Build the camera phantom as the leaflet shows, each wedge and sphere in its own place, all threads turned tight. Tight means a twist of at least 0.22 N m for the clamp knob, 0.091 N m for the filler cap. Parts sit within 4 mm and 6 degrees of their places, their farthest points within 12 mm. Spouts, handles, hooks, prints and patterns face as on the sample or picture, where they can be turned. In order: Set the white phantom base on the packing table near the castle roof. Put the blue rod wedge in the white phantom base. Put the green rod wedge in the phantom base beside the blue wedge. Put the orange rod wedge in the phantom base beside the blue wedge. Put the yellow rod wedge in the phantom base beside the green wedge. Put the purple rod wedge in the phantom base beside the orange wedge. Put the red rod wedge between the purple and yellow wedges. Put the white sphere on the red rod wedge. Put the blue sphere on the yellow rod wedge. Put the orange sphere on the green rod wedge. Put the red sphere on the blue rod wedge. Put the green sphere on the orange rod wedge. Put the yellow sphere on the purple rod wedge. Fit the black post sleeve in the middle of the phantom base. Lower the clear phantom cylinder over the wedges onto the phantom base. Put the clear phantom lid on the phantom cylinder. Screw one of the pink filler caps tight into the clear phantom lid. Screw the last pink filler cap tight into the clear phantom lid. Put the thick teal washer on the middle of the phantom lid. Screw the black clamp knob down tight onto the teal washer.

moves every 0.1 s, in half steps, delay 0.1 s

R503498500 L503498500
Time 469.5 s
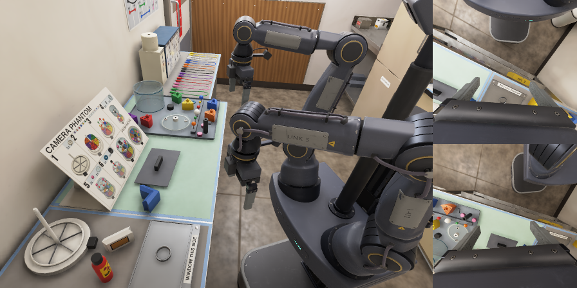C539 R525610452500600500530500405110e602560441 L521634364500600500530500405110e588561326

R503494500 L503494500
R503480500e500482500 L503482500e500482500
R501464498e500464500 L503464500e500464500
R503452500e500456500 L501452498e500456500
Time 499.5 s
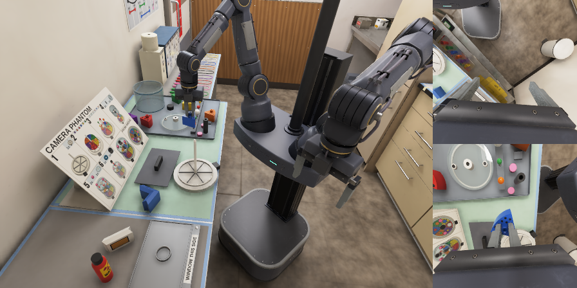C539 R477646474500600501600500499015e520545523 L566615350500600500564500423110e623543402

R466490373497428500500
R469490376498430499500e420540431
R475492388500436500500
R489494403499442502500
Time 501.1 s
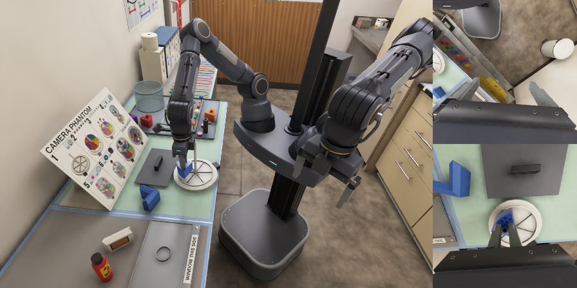C539 R476668422501600500510500600015e485568488 L566615350500600500564500423110e623543402

hold
hold
hold
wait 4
R506504505
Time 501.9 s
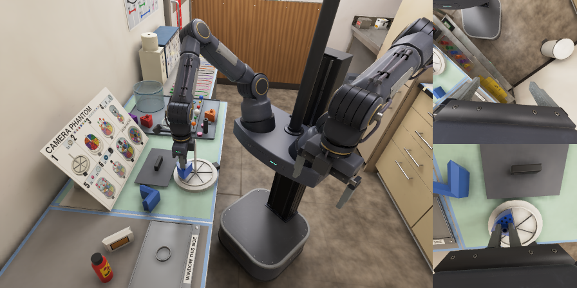C539 R476668422501600500510500599015e485568488 L566615350500600500564500423110e623543402

R511514506500502500500
R508520506
R503520502
R502516501
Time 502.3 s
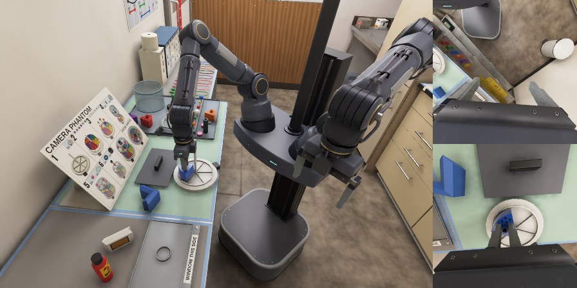C539 R477672423501600500511500599015e484569487 L566615350500600500564500423110e623543402

R502512501
R502506501
hold
hold
R500504503500500500511
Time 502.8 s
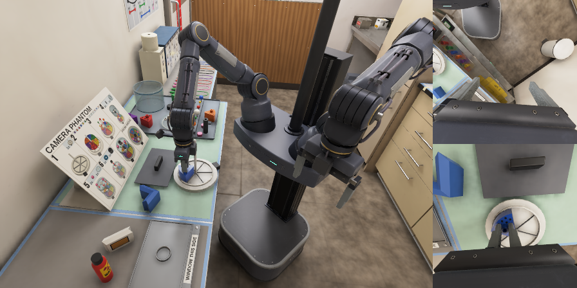C539 R477673423500600500511500599015e484569487 L566616350500600500564500423110e623543402

hold
hold
hold
hold
hold
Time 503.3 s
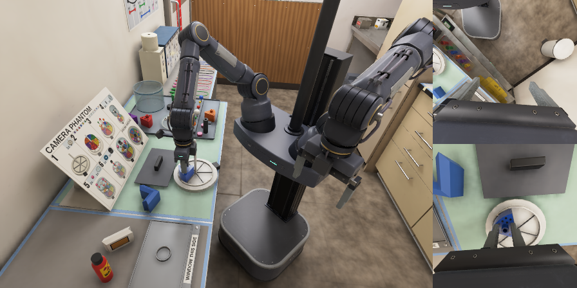C539 R477674423500600500511500599026e484569487 L566616350500600500564500423110e623543402

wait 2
R500492503
R502478504500502500500
R500456503500512500500
R502440504500522500512
R499442514500528500500
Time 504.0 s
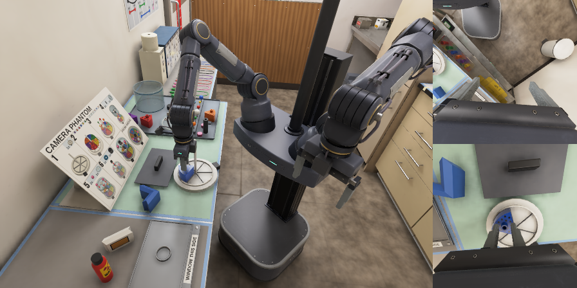C539 R477669423500600500515500599026e486567488 L566615350500600500564500423110e623543402

R497456530500530500500
R490474556500534500500
R488490579500536500500
R484498603500544500500
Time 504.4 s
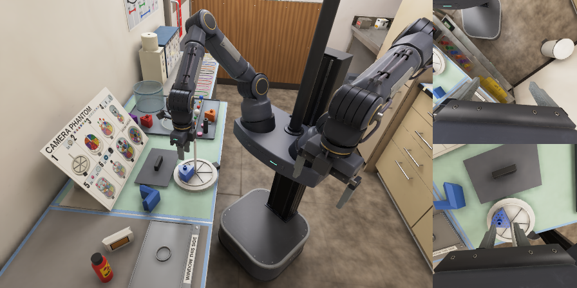C539 R476659432500600500540500592038e492559499 L566616350500600500564500423110e623543402

R479500620500552500500
R478500627500554500500
R480500625500552500500
R479500630500554500500
